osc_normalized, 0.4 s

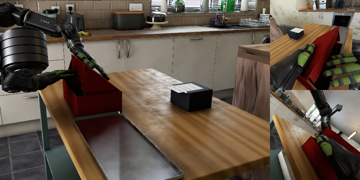R 440 6 50, 47 29 -83, 63 55 55, 30, tips 55 104 74, 26 144 97, 4 154 101, -19 142 99, -39 120 88. L 544 40 90, -37 -35 -86, -73 68 4, 31, tips 55 -104 74, 27 -146 94, 4 -153 102, -18 -145 97, -40 -122 85. Base. Camera 247 -1030 403, 43 85 -31, 90 -45 1

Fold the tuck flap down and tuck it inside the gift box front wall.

[-0.072, 0.012, -0.096, 0.017, 0.165, 0.005, 0.37, 0.000, 0.000, 0.000, 0.000, 0.000, 0.000, 0.000, 0.000, 0.000, -0.003, 0.012, -0.007, 0.000, 0.000, 0.000, 0.007, 0.011, -0.139, -0.002, -0.347, -0.004, 0.41, -0.007, 0.000, 0.000, -0.003, 0.007, 0.008, 0.000, 0.000, 0.000, 0.000, 0.000, 0.000, 0.000, 0.000, 0.000, 0.000, 0.000, 0.000]
